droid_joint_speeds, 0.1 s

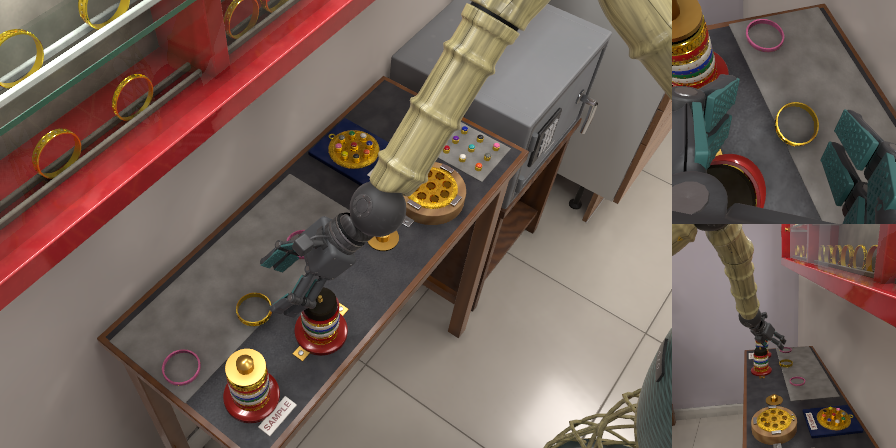R joints 129 19 34 114 37 22 104, 789 13 125, 59 38 -72, 55 -84 1, 80. Torso joints 595. Base. Camera 480 608 1193, 20 -56 -80, -94 -34 0

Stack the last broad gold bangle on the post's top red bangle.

[-0.30, -0.07, -0.11, -0.59, -0.17, -0.70, -0.35, 0.29, -0.001, 0.000, 0.000, 0.00]
